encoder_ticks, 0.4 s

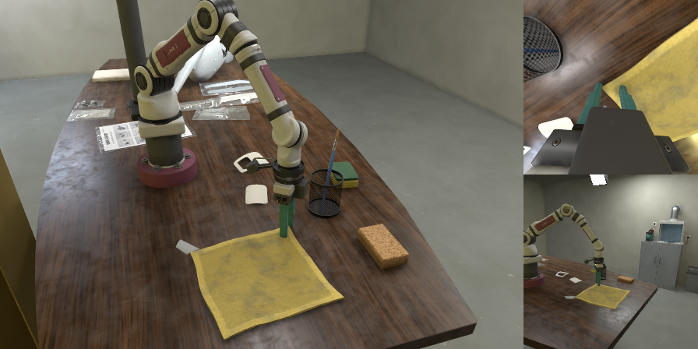R joints 56 49 94 -11 43 -29, 247 -362 16, 0 0 -100, -62 -79 0, 32. Camera -9 -1053 603, 23 82 -52, 96 -27 0
2683,2604,3120,1924,2535,1720,32

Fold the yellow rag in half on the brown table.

2686,2613,3110,1920,2540,1717,22
